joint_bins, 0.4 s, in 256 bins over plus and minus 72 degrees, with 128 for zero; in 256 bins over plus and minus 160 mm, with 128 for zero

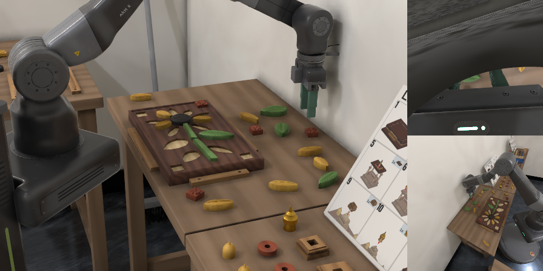R joints 38 59 58 0 62 13, 526 -453 76, 1 -1 -100, -78 -63 0, 44. Torso joints 424. Camera -822 -928 679, 78 45 -44, 50 -86 0

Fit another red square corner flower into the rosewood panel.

129 133 124 128 127 127 102 128
